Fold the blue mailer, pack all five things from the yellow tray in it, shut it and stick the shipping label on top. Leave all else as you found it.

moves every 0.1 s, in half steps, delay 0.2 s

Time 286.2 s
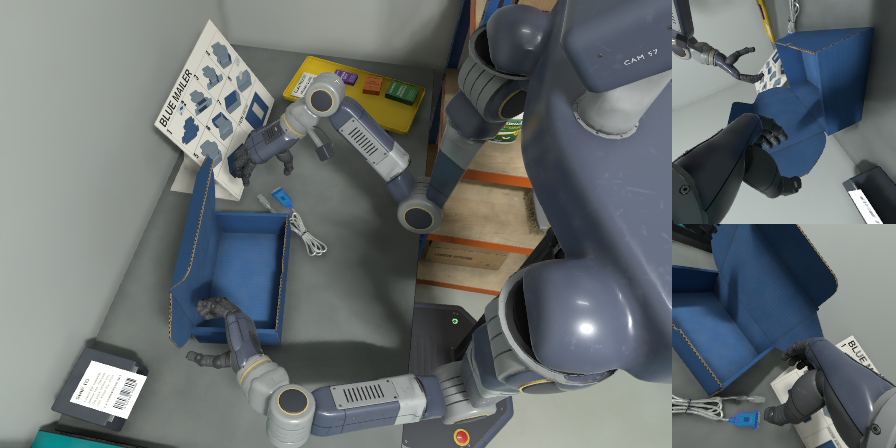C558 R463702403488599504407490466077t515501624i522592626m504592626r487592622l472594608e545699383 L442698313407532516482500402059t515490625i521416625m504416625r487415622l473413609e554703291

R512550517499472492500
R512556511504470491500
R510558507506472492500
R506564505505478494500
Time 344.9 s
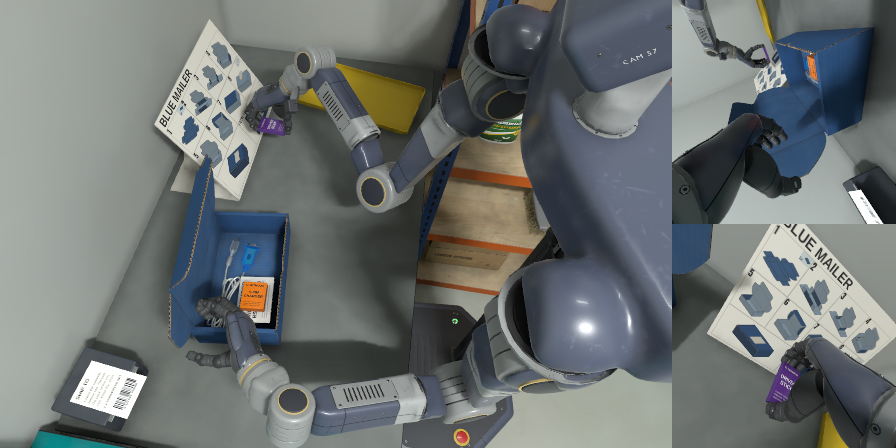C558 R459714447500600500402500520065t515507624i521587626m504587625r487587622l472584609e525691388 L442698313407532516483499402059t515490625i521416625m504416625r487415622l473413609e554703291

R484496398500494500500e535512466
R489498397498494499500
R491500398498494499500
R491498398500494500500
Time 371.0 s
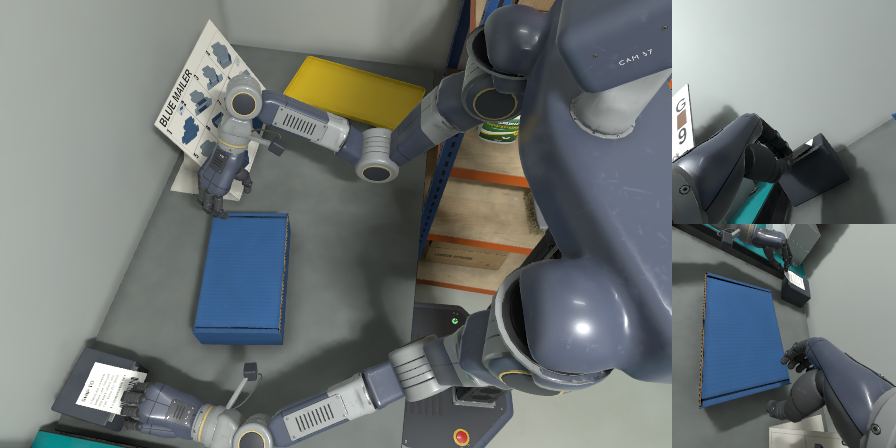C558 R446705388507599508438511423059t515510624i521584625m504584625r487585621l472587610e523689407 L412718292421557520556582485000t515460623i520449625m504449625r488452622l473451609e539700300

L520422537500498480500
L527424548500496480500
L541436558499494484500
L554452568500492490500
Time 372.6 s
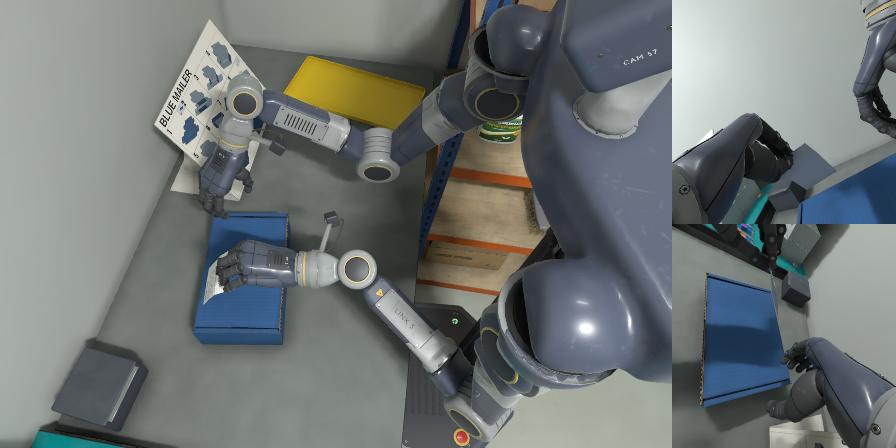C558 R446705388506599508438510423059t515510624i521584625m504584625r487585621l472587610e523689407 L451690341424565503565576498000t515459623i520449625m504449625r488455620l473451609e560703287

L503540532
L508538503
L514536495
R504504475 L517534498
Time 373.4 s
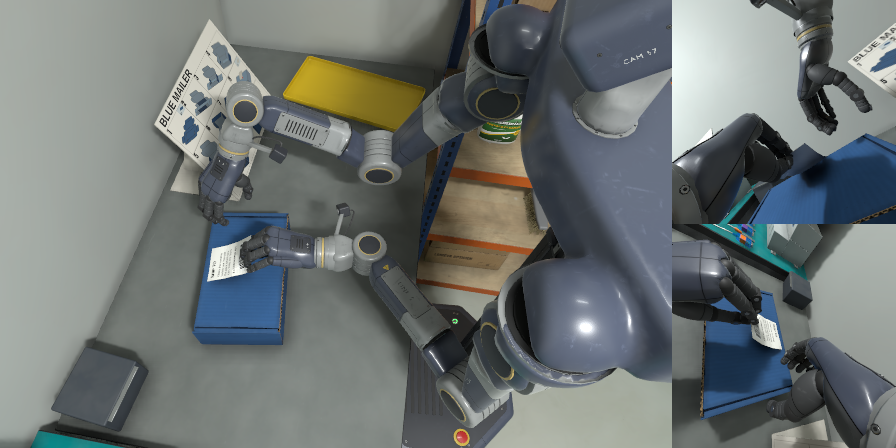C558 R447706385507599508438510423059t515510624i521584625m504584625r487585621l472587610e524690405 L457705358418558500558582500000t515459623i520449625m504449625r488455620l473451609e558703291

R507542470 L508512499
R503524492
R504510498
Rm500501501
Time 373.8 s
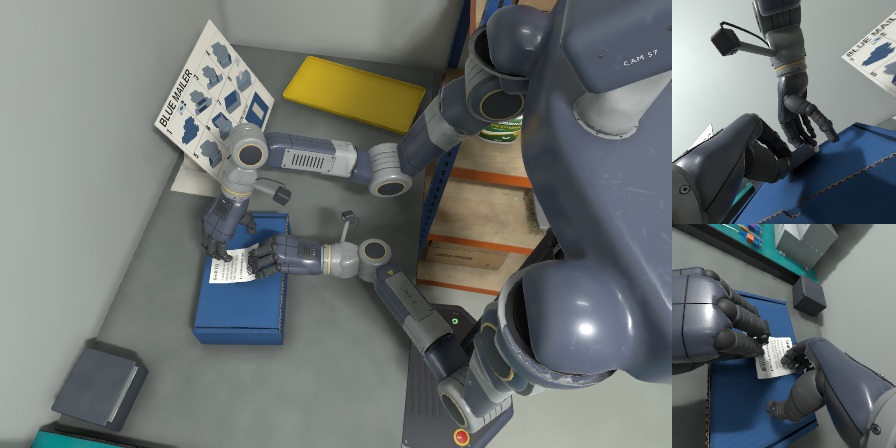C558 R448717369507599508438511423059t515510624i521584625m504584625r487585621l472587610e528693400 L460712357418558500558582500000t514459623i518450625m504449625r488455620l473451609e559703289

Rm500502501
L500498500502500501500
Ri501502501
Rm500503501
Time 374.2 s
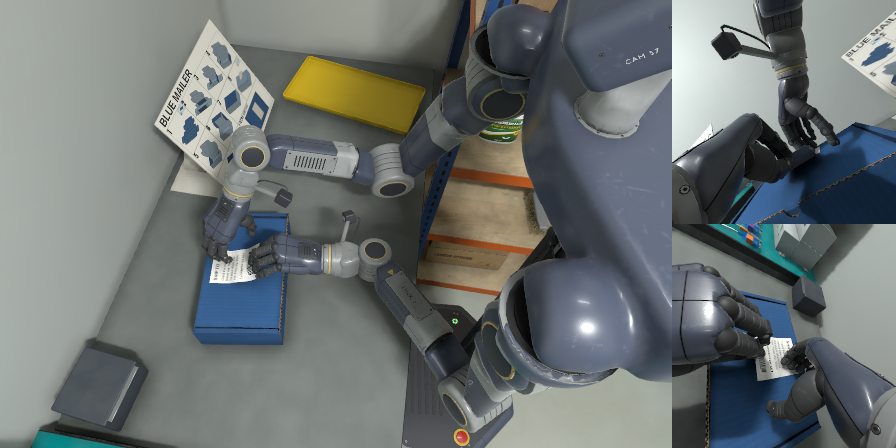C558 R448717368505600507437509423058t515510624i521583625m504583625r487585621l472587610e529693400 L460712357418558500558582500000t514459623i518450625m504449625r488455620l473451609e559703290

R496508502 Lt501492497i501507497m500503498
R485510504i501503501m499503501 Lt500499500i500500501m500501500
R480510500i500504500m499504501 Lt500501500i500498500m500498500r500498500l500498500
R486510489i499505500 Lt500503500i499497500m500497500r500497500l500497500
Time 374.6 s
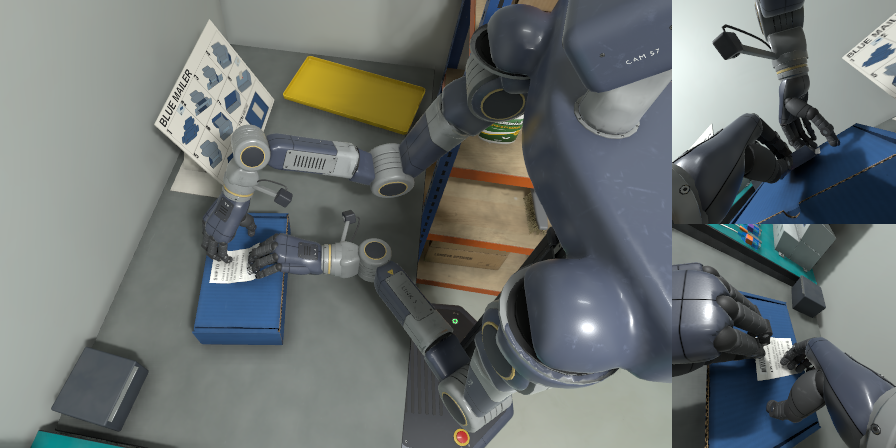C558 R448717368505600507437509423058t515510624i522583626m504583625r487585621l472587610e528693400 L460712358418557500557582500000t514460623i518449625m504449625r488455620l473451609e559703290

R494510478 Lt500504500i499496500m500496500r500495500l500496500
R500510473i499507500m500505501 L501500498t501509500i499490500m500490500r500492500l499489501
R510510477 L504498498t501519500i501483500m500484499r500481502l499482501
R521510488i500508500m500505501 L510496497t502523500i502483500r500478502l500479500
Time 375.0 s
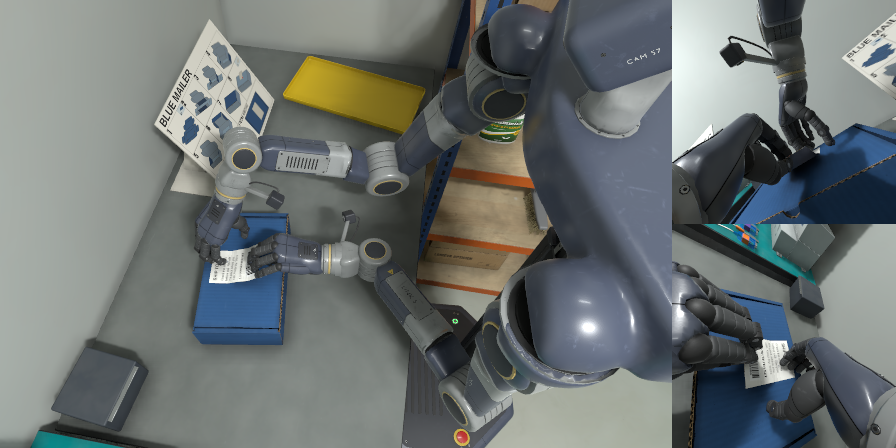C558 R445717366505600507437509423057t515510624i521581626m503583625r487585621l472587610e525691399 L460712358418557500557582500002t513463623i518446625m504446626r488452620l473449609e559703290

R524510498m500505501 L514494498t502520499i503489500m500489500l499487499
Ri500506500m501504501 L517492500t502513499r500492500l500493499
L518492503t500506499
Ri501502500 L513494500t499493501
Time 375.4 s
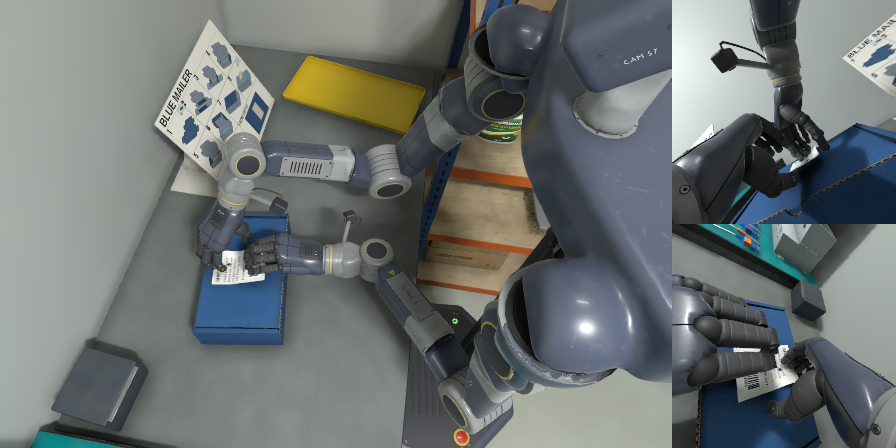C558 R446717364505600507437509423060t515510624i520585626m503585625r487585621l472587610e527693399 L461711357418557500557582500038t515483624i519429625m504431625r488431622l472428610e559703289

Ri501501499m501501501 L511494498t499489501
Ri501500499m501500501 L514494498
Ri500499500m501500501 L511496498
Ri500497500m501500501
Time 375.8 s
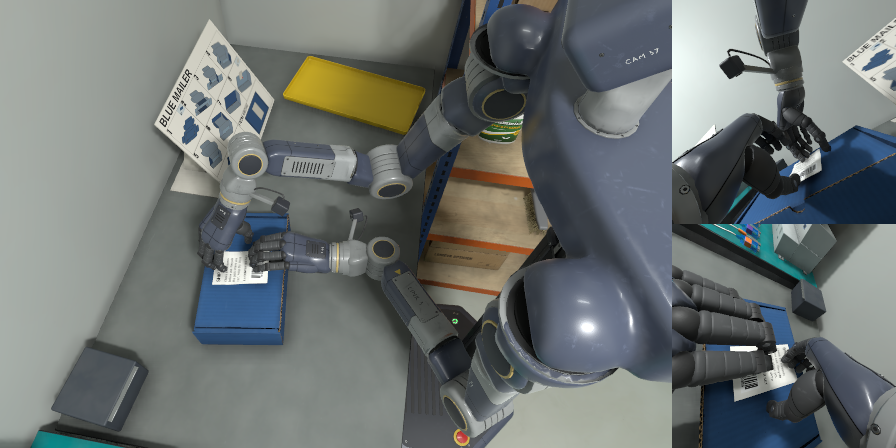C558 R447717364505600507437508423063t515510624i521588626m504587625r487585621l472587610e527693399 L464710358418557500557582500045t515487624i521427625m504426625r488426622l472424609e559703287

Ri500497500m501499501
Ri500497500
hold
Rm501499501
Rm501498501 L504496495498500499500
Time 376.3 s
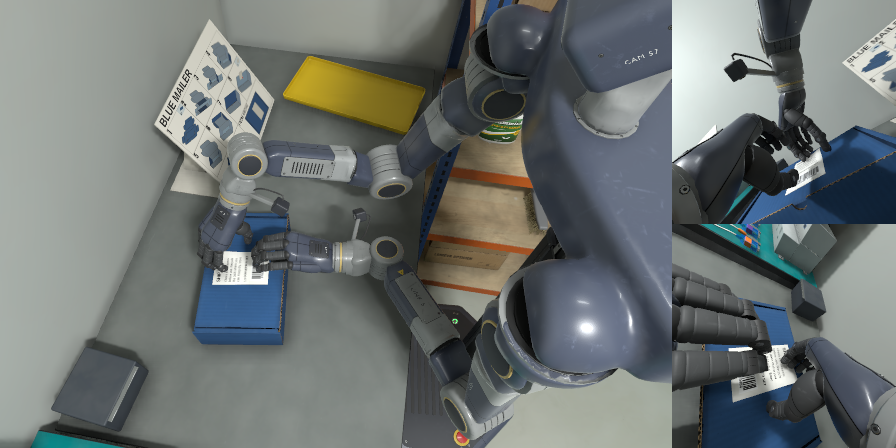C558 R447717364505600507437508423061t515510624i521585625m504586625r487585621l472587610e527693399 L466709357418557500557582500039t515480624i521427625m504426625r488426622l472424609e559703287

L510490470499500492500
L515486444500500483500
L511490426501498476500e509492437
Rm501497501 L500500420499500472500
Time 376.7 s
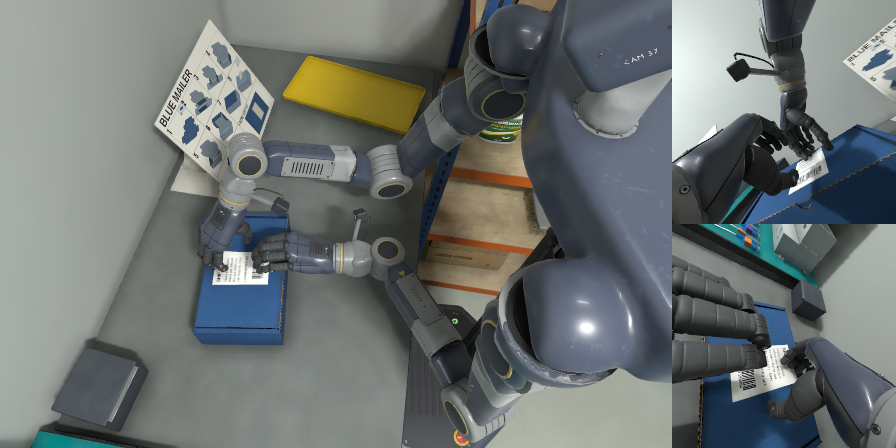C558 R447717364504600507437508423060t515510624i521584625m504586625r487585621l472587610e527693399 L466709355420560500560580500039t515480624i521427625m504426625r488426622l472424609e560703284

L475516424499510472500
L454530428499516472500
L466532452500512483500
R508510499 L488530479
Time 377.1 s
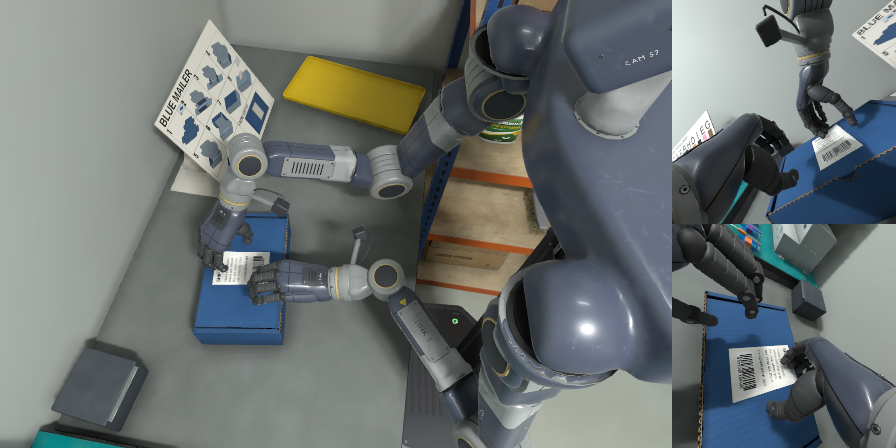C558 R447717364504600507437508423060t515510624i521584625m504585625r487585621l472587610e527693399 L466710338433575502575567497039t515480624i521427625m504426625r488426622l472424609e563701271

R510508477 L501520496
R517508458 L502508501498500499500t500500501
R537508470 Lt500503501
R553508502m501504502
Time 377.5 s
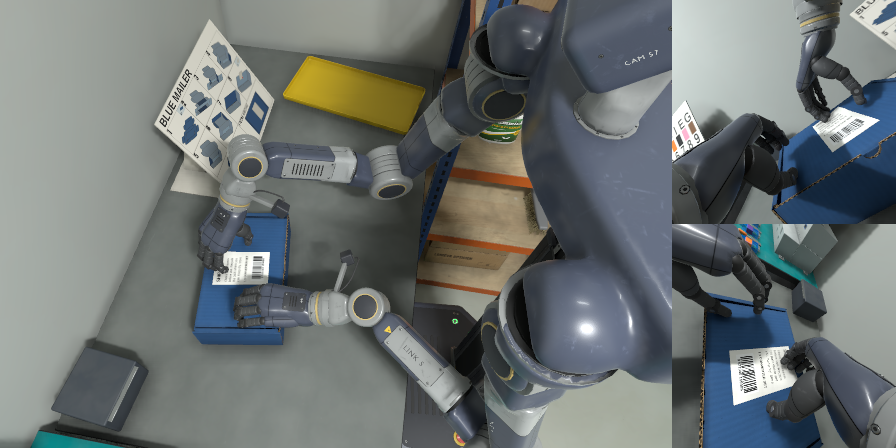C558 R447717362505600507437509423058t515510624i521584625m504581625r487585621l472587610e527693398 L461715332440579505579561493036t515477623i521427625m504426625r488426622l472424609e565699268

R543508539m501504501 L500506500t500504501
R524508565m500503501 Lt499505501
R530510560 L499506502500500500500t499506501
R546510539 Lt499507501
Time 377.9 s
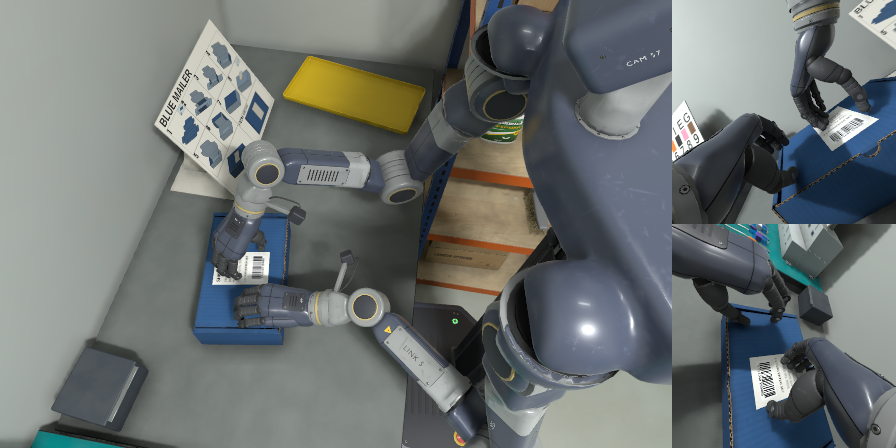C558 R455717361505600507437509422060t515510624i521584625m505585626r487585621l472587610e533696398 L461715332440580505580560493035t516476624i521427625m504426625r488426622l472424609e565700269

R552510504m499497501 L500506500t499507501
R546510472 Lt500508501
R529508444m501497500
R513508435 Lt500509501
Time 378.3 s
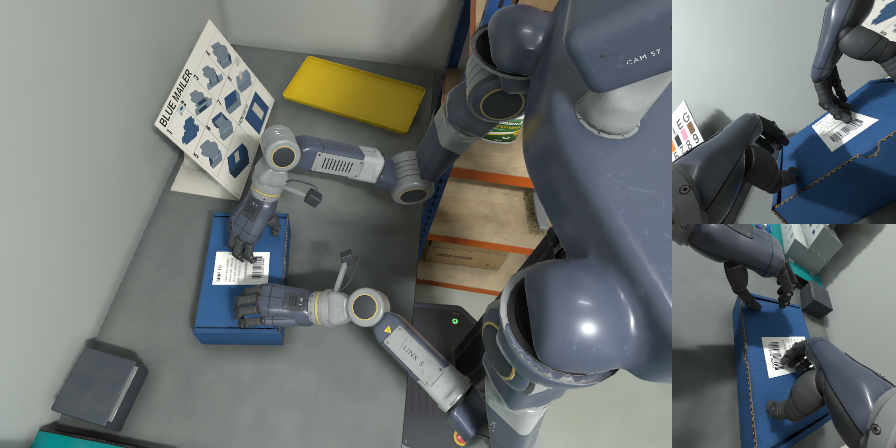C558 R461717369504600507437508423061t515510624i521584625m504588626r487585621l472587610e541699399 L461715332440580506580560493035t515477624i521427625m504426625r488426622l472424609e565700269

R506506455m501503501
Rm501505502 Lt500510501
Rm500507502
Rm500508502 Lt499510501
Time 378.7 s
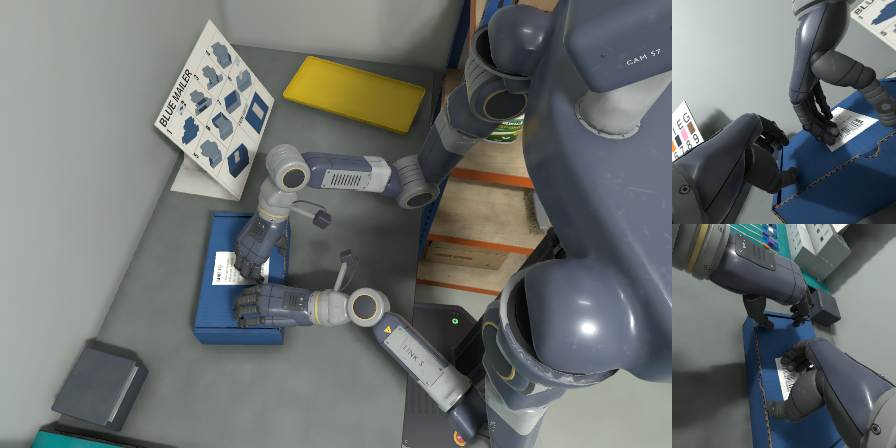C558 R466718357505600508437510423057t515510624i521584625m504579624r487585621l472587610e542699397 L461715332440580506580560493036t515477624i521427625m504426625r488426622l472424609e565700269

R502498501i500501501m500509502 L501502498t500515501i500496500m500496500r500496500l500496500
R504468511497502500500 L504474498t500524500i500489500m500489500r500489500l500489500
R505434526492508507500m500509501 L509444494t500526499
R510430557485518516500i500500499m500500499 L525430484t500513499
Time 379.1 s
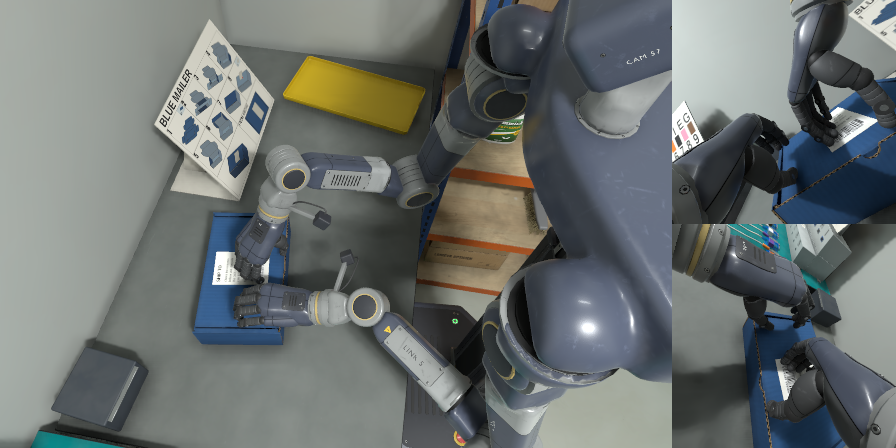C558 R466718357506600508437510423058t515510624i521584625m504581625r487585621l472587610e541699397 L461715332440580506580560493038t515479624i521426625m504425625r488425622l472423609e565700269

R517446585479524524500m500496499 L539434474t500495500
R518456596476528529500 L545438469t500490500e507484458
R516458596475530531500 L543444469t500491500e505482459
R514460598476530529500 L524468481
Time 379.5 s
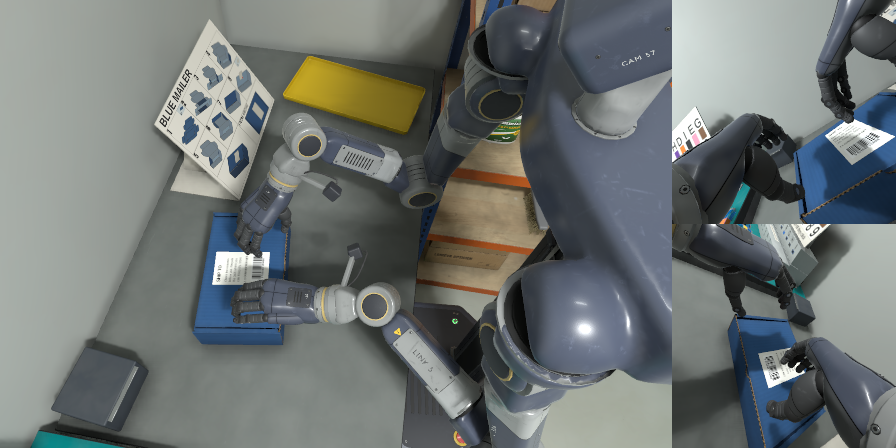C558 R467705368494600497428494430061t515510624i521584625m504587626r487585621l472587610e548701399 L466702328440580505580560493069t515500624i521416625m504416625r488416622l472413609e567698265

R513464590478526526500
R508478556485516516500 L500500500
hold
R502500501
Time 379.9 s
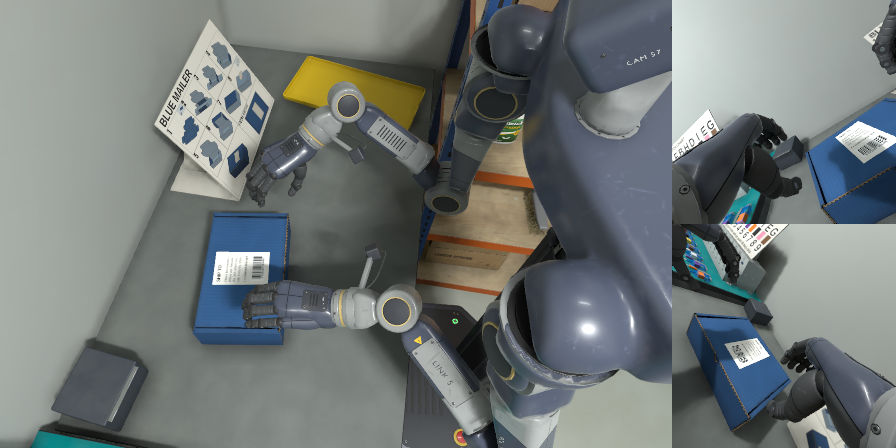C558 R469697386473595484420468449060t515510624i521585625m504585626r487585621l472587610e562703396 L471694324440580505580560493061t515491624i521416625m504416625r488416622l472413609e568696260

hold
hold
hold
hold
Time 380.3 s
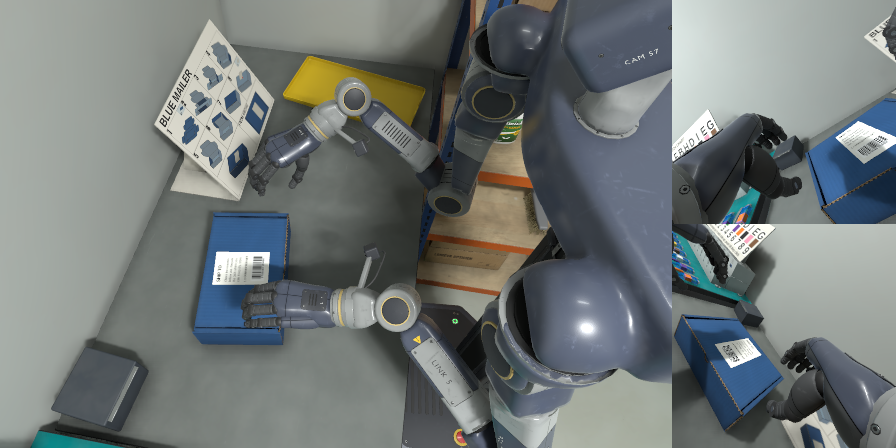C558 R470695391467593481420462454060t515510624i521585625m504585626r487585621l472587610e563703395 L471695324440580505580560493060t515491624i521416625m504416625r488416622l472413609e568696260

hold
hold
hold
hold
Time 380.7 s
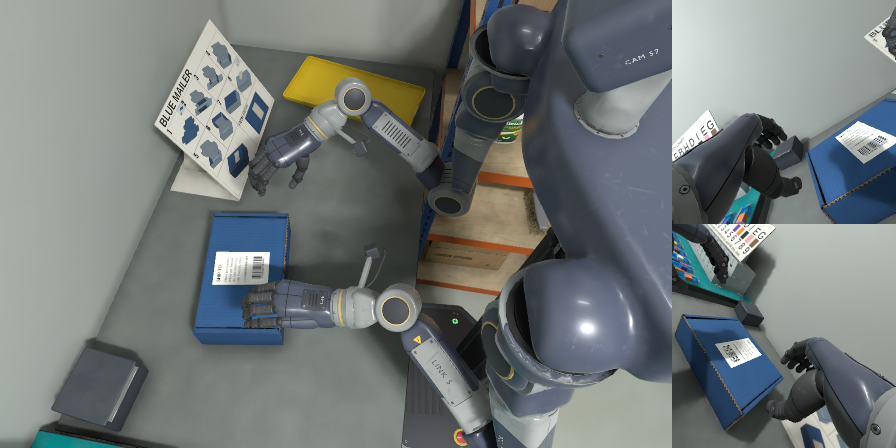C558 R470695391468593481420463454060t515510624i521585625m504585626r487585621l472587610e563703395 L471695324440580505580560493060t515491624i521416625m504416625r488416622l472413609e568696260

hold
hold
hold
hold
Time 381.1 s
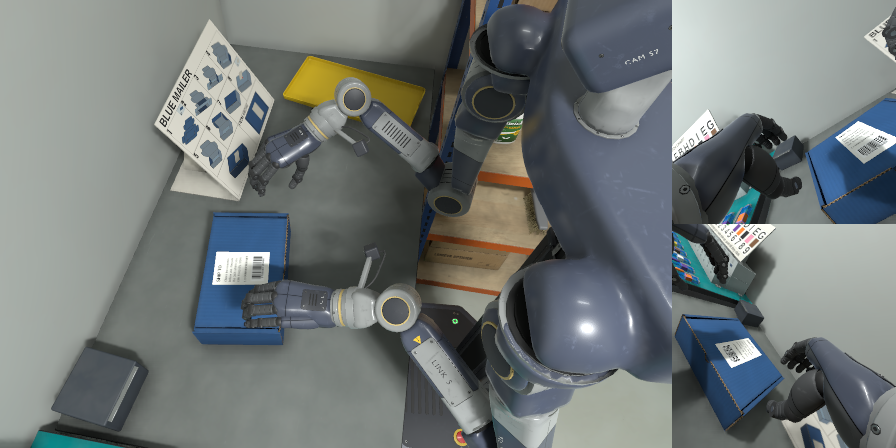C558 R470695391468593481420463454060t515510624i521585625m504585626r487585621l472587610e563703395 L471695324440580505580560493060t515491624i521416625m504416625r488416622l472413609e568696260

done
